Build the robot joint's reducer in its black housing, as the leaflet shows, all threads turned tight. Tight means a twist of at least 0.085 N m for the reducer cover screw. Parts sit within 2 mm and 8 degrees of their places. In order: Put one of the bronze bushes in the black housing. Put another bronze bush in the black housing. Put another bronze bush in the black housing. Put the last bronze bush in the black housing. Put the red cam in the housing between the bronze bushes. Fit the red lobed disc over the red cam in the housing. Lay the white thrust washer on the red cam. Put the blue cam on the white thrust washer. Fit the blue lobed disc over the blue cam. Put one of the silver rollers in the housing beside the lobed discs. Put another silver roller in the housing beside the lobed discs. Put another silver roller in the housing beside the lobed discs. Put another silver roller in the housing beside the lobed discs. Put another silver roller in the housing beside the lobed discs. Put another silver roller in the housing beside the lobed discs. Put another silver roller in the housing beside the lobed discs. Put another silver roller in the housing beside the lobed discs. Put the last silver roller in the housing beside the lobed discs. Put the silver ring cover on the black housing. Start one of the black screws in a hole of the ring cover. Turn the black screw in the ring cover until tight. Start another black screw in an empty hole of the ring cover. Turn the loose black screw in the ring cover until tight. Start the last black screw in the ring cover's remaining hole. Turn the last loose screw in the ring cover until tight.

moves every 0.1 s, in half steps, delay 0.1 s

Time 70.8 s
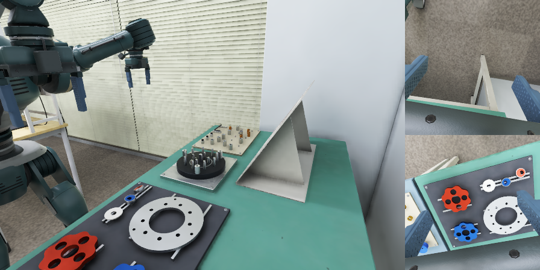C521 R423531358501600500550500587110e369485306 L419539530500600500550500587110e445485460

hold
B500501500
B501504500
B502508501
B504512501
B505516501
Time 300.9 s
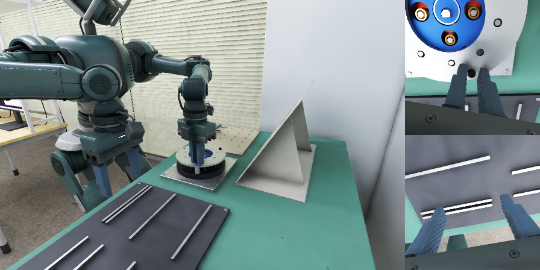C521 R453569353500600500454500411070e379507337 L491580397499600499580500440014e495518473

L500500500500474500500
hold
L500500500500500500500
hold
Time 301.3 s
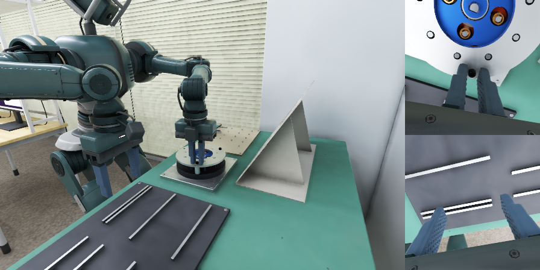C521 R453569353500600500454500411070e379507337 L491580397499600499594501467014e495518472

L500500500500508500485
L500500500500546500500
L500500500500588500500
L502500500500610500500
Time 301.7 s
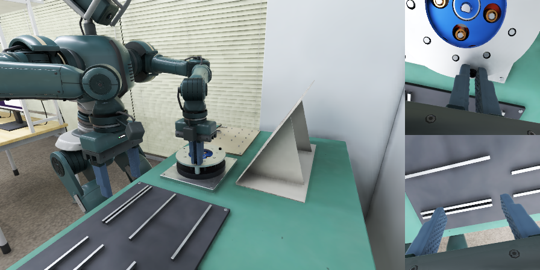C521 R453569353500600500454500411070e379507337 L491580397499600499585501448009e495518472

L502500500500616500500
L502500500500616500500
L502500500500616500500
L502500500498616500500
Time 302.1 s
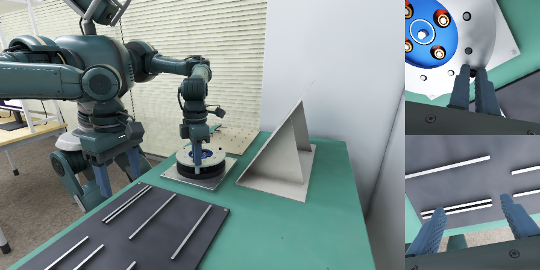C521 R453569353500600500454500411070e379507337 L491580397499600500519500402008e495517472

L502500500498616500500
L502500500500616500500
L502500500500616500500
L502500500500616500500
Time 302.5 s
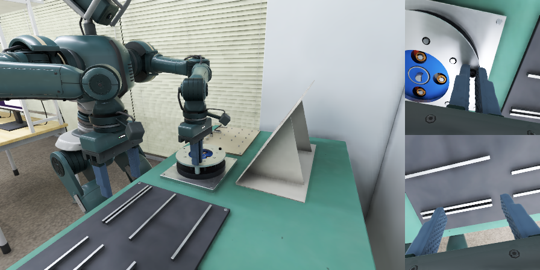C521 R453569353500600500454500411070e379507337 L491580397499600500449499414008e495517472

L502500500498616500500
L502500500498616500500
L502500500500616500500
L502500500500616500500
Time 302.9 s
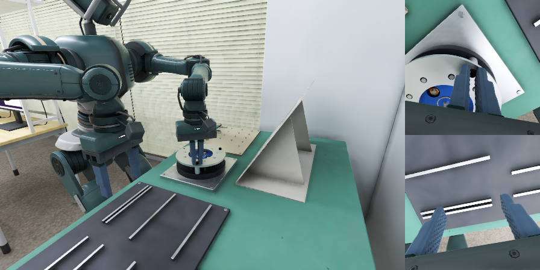C521 R453569353500600500454500411070e379507337 L491580397499600500402499480008e495517472

L502500500500616500500
L502500500498614500500
L502500500498616500500
L502500500500616500500
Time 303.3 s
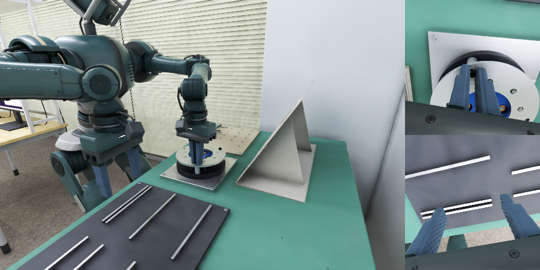C521 R453569353500600500454500411070e379507337 L491580397499600500426499567008e495516472

L502500500500616498500
L502500500500616500500
L502500500500616500500
L502500500500616500500
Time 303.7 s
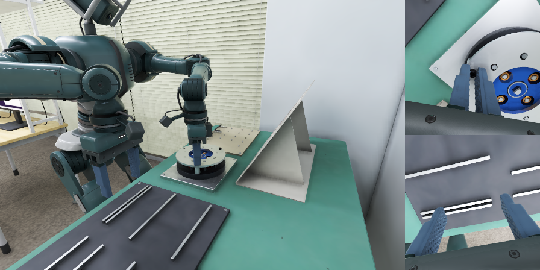C521 R453569353500600500454500411070e379507337 L491580397499600500500500600008e495516472

L502500500500616500500
L502500498500616500500
L502500498500616500500
L502500498498616500500
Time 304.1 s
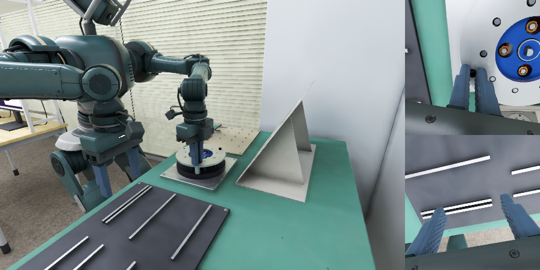C521 R453569353500600500454500411070e379507337 L491580397499600500566501575008e495516472

L502500500498600500510
L502500500498524500506
L500500500500440500500
L498500498500394500500
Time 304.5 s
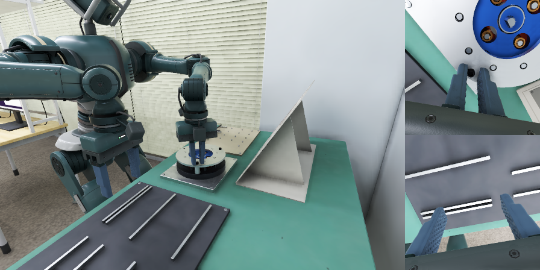C521 R453569353500600500454500411070e379507337 L491580398499600499597501526014e495516472

L498500498500384500500
L500500500500384500500
L500500502500384500500
L500500500500386500500
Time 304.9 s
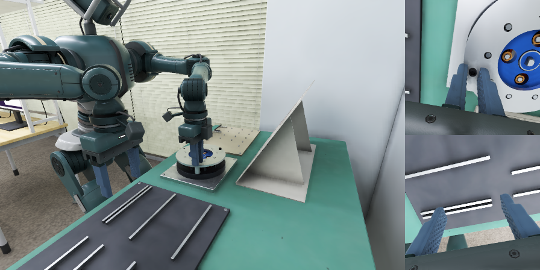C521 R453569353500600500454500411070e379507337 L491580397500600500540501592014e495516472

L500500500500384500500
L498500500500384500500
L500500500500384500500
L500500500500386500500
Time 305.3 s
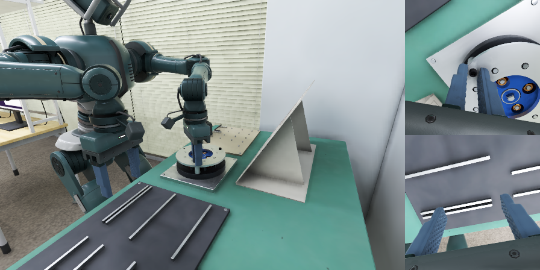C521 R453569353500600500454500411070e379507337 L491580397500600500468500595014e495516472

L500500500500384500500
L500500500500384500500
L500500500500384500500
L500502500500384500500
